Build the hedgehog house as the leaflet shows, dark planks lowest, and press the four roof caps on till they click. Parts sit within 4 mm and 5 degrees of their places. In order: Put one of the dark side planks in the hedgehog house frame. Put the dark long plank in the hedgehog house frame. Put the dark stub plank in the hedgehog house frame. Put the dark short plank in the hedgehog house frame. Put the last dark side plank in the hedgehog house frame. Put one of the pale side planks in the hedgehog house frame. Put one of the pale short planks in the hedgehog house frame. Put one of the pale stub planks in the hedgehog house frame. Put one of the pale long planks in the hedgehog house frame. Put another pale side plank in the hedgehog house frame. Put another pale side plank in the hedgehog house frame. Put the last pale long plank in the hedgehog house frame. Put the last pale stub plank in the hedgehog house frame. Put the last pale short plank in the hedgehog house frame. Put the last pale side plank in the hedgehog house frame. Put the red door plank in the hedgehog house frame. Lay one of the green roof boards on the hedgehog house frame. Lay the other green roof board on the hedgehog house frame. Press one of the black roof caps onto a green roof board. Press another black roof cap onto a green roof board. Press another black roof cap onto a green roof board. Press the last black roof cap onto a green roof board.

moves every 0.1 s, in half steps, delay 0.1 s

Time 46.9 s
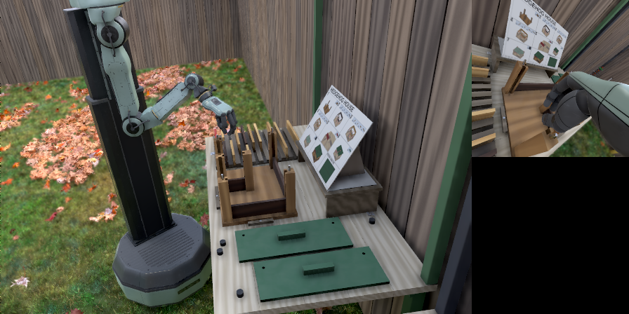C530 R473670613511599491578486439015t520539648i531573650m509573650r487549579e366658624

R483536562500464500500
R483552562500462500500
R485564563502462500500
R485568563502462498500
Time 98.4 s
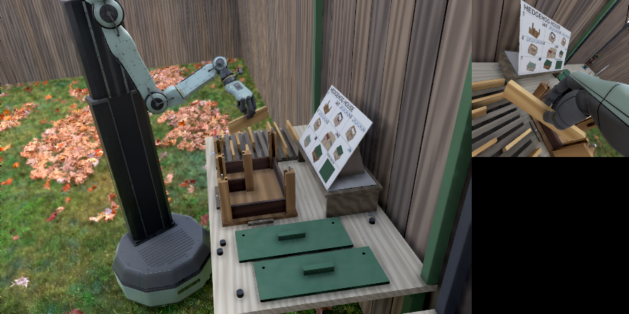C530 R497663638509600498559493419006t519544648i530569649m507569649r487551568e393636634

R489462436498538500500
R489464436498536500500
R490470438500536500500t502528489r499501500
R490480440500536500500
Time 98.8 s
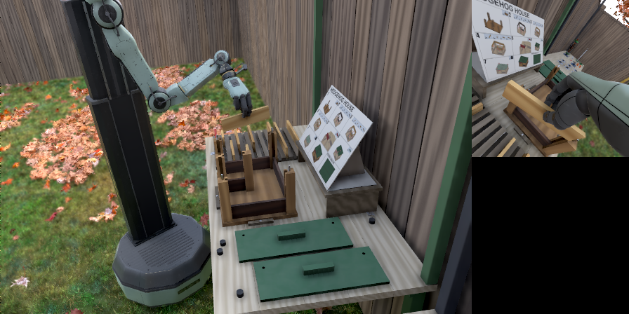C530 R494655624508600496534493406006t519544648i530569649m507569650r487551568e398635633

R491492448498532500500
R494500459498524500500
R496502473498516500500
R498502488
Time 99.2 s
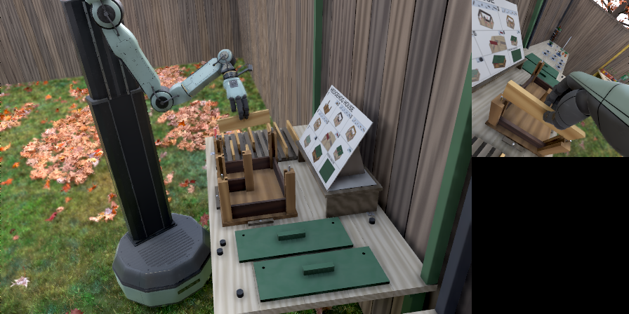C530 R492654613508600494512493401006t519544648i530569649m507569650r486552568e402633631

hold
hold
R500514500502500500500
R500528500504498501500
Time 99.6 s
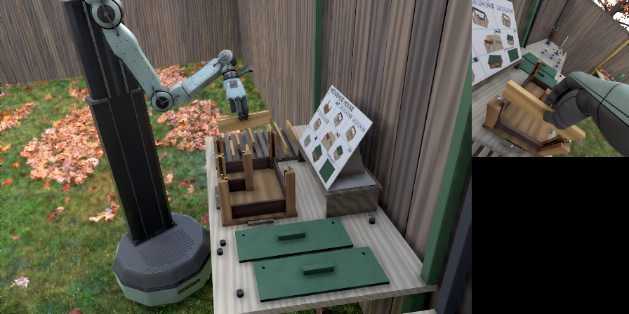C530 R492654613508599493511493401006t519544648i530569649m507569650r486552568e402633631

R498532500
R498530500
R500524500500500500500
R500520500
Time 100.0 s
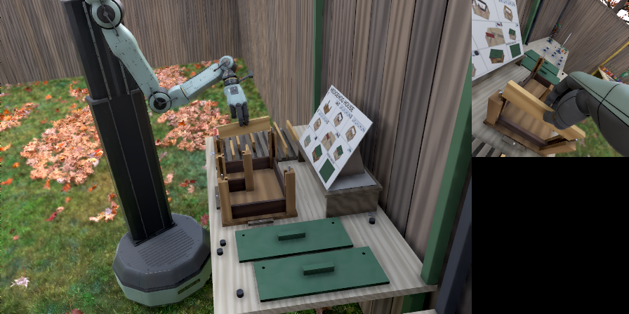C530 R492662613507600495512494401006t519544648i530569649m507569650r486552568e400634631

R496514499
R492508499
R496508499499500504500
R504512501499500508500
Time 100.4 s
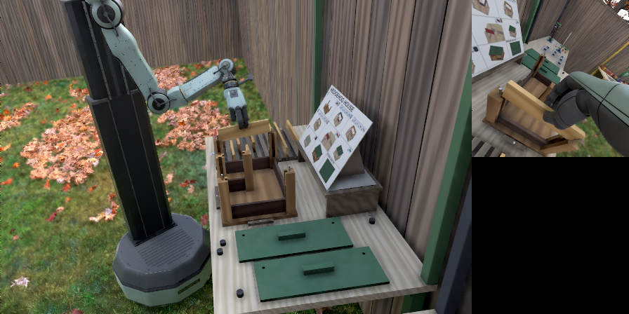C530 R491664613507600495512494401006t519544648i530569649m507569650r486552568e398635630

R506516501499500510500
R506518501499500508500
R504518501499500504500t501528489i498486495
R502518500
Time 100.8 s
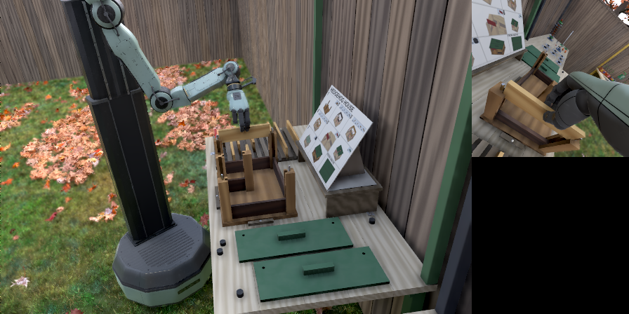C530 R492669613500600494513494401006t519544648i530569649m507569650r486552568e402634631

R500512500
R500504500
hold
hold
R500518500
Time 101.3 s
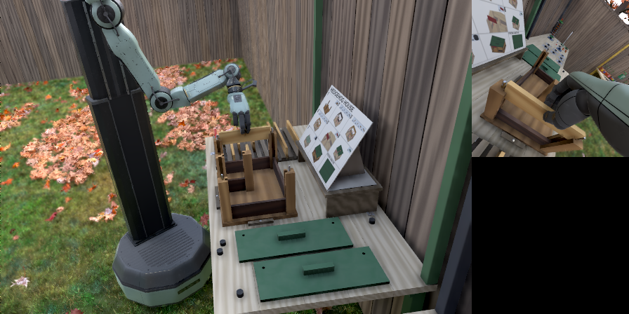C530 R493671613500600494513494401006t518544648i530569650m507569650r486552568e401634631

R500540500
R500560500
R500570500
R500570500
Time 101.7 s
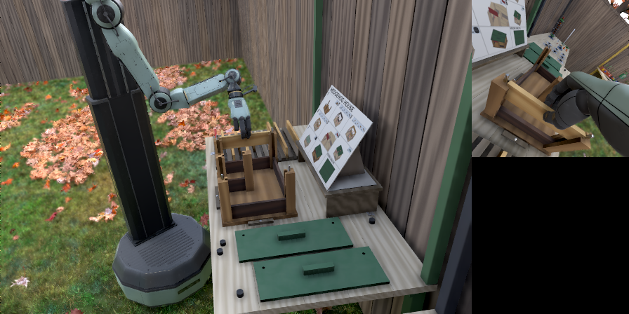C530 R493679613500600494513494401006t518544648i530569650m507569650r486552568e400634631

R498564500t501521492i498489496m500489495
R498548500t500507498i499496499m500496499
R500530500500500500500t500499500i500501500m500501500
R500514500
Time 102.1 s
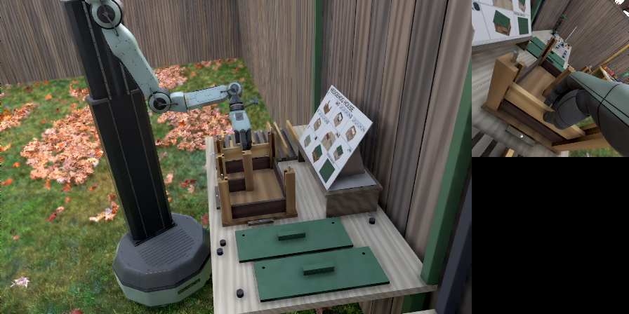C530 R492694613500600494513494401007t518543649i530570650m507570650r486552568e400634631

Ri500501500
Rt500500499i500501500m500501500
Rt500498500i500502500m500502500
R500496500t500498500i500502500m500502500
R498478502500498500500
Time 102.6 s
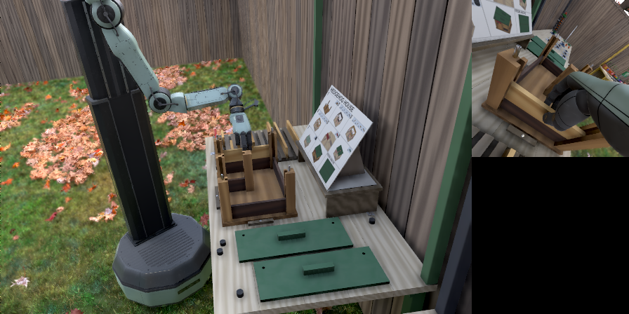C530 R493695613500600494513494401012t518541648i530572650m507572650r486552568e400634631

R495460503500494500500t501499500r500498504
R486456512500484500500i500499500m501500500r500499506
R475460523500472500500r501499506
R470476528500466500500r501499507
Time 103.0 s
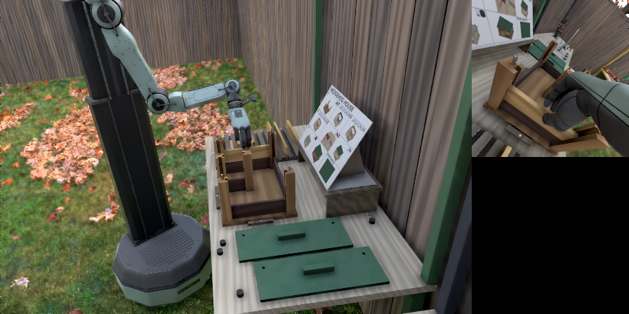C530 R491688615501600494519494402014t519540649i530573650m507573650r486550571e396635630

R467492532500462500500
R467502532500462500500i500501500r500499505
R468506530500462500500
R466510530500462500500
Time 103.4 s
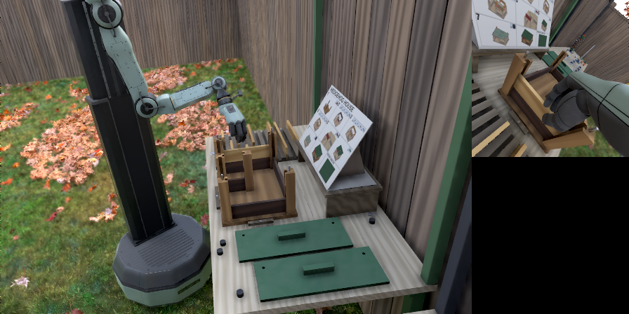C530 R483685622502600494549494413014t519540649i530573650m508573650r487549579e379639628

R466514530502462498500
R468518530502462498500
R468518530500462500500
R468520530500462500500
